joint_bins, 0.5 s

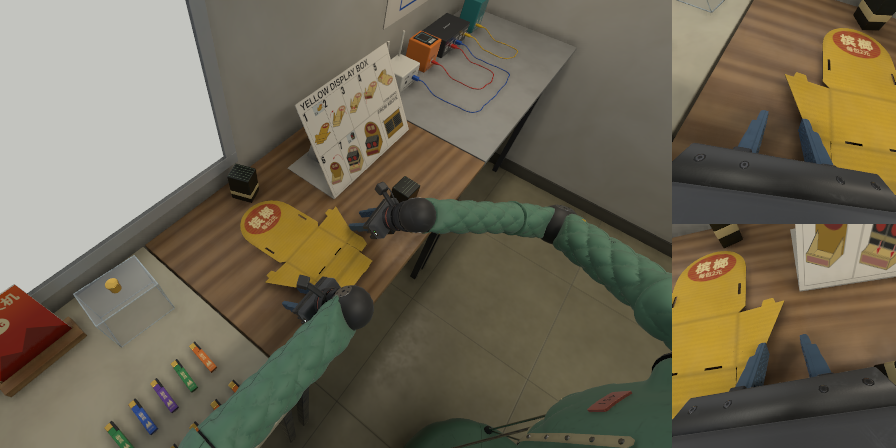R joints 51 35 -58 118 -150 79 46, 792 -43 29, 68 22 -70, 34 -94 3, 44. L joints 81 54 -95 132 -149 91 97, 700 232 30, 68 23 -69, 29 -96 -3, 44. Torso joints 566. Base. Camera 354 434 899, 43 -39 -81, -60 -80 6

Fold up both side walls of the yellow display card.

125 129 127 127 125 124 128 103 124 128 127 127 123 126 129 102 128 128 128 128
